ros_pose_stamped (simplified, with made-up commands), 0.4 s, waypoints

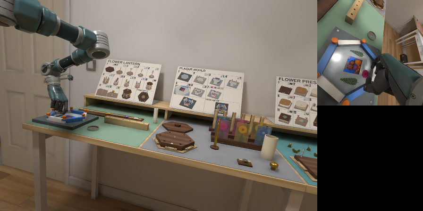R 397 -54 50, -1 22 -98, -30 -93 -20, 17, tips 17 24 106, 17 69 108, 6 43 68, -10 41 60, -21 40 55. Base. Camera -366 -767 334, 95 24 -20, 26 -96 10
pose: {position: {x: 0.3972, y: -0.0543, z: 0.0497}, orientation: {x: -0.983, y: 0.148, z: 0.023, w: 0.107}}
gripper: {position: 0.0170}
thumb: {thumb_x: 0.0171, thumb_y: 0.0244, thumb_z: 0.1061}
index: {index_x: 0.0173, index_y: 0.0694, index_z: 0.1078}
middle: {middle_x: 0.0064, middle_y: 0.0434, middle_z: 0.0680}
ring: {ring_x: -0.0096, ring_y: 0.0410, ring_z: 0.0602}
little: {little_x: -0.0211, little_y: 0.0403, little_z: 0.0545}
base: {forward: 0.0000, left: 0.0000, turn_left: 0.000}

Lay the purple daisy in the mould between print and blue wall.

pose: {position: {x: 0.4454, y: -0.1054, z: 0.0940}, orientation: {x: -0.989, y: 0.121, z: -0.002, w: 0.084}}
gripper: {position: 0.0180}
thumb: {thumb_x: 0.0171, thumb_y: 0.0234, thumb_z: 0.1061}
index: {index_x: 0.0173, index_y: 0.0690, index_z: 0.1078}
middle: {middle_x: 0.0064, middle_y: 0.0432, middle_z: 0.0740}
ring: {ring_x: -0.0096, ring_y: 0.0409, ring_z: 0.0645}
little: {little_x: -0.0213, little_y: 0.0402, little_z: 0.0576}
base: {forward: 0.0001, left: -0.0002, turn_left: 0.000}
